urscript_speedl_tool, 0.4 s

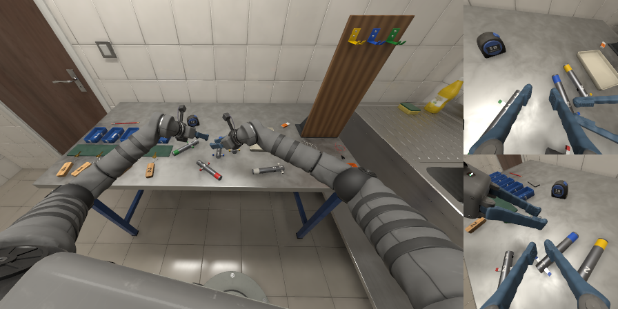R -80 503 558, -62 63 46, 59 -1 80, 17. L -154 500 613, 38 70 61, 89 -11 -44, 40. Head 11 46. Camera 578, 0 72 69, 100 0 0

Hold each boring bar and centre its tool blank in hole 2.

speedl(in_tool([-0.127, 0.080, -0.149, 0.26, -0.06, -0.21]), a=5) # right
rq_move(219) # right
speedl(in_tool([0.094, 0.155, 0.131, 0.31, 0.02, -0.59]), a=5) # left
rq_move(173) # left
set_head([0.00, 0.00])
